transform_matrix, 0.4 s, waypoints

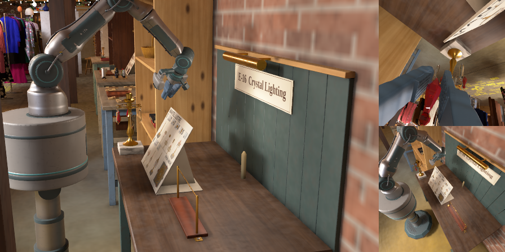R 591 101 318, -11 63 -77, -98 -21 -3, 15. Base. Camera -264 -1781 681, 45 86 -24, 89 -46 0
matrix: 0.183 -0.977 -0.108 0.591 -0.747 -0.210 0.631 0.101 -0.639 -0.035 -0.769 0.318; gripper: 0.015
base: 0.000 0.000 0.000

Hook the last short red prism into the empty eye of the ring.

matrix: 0.387 -0.879 -0.279 0.595 -0.663 -0.476 0.578 0.203 -0.641 -0.039 -0.767 0.267; gripper: 0.010
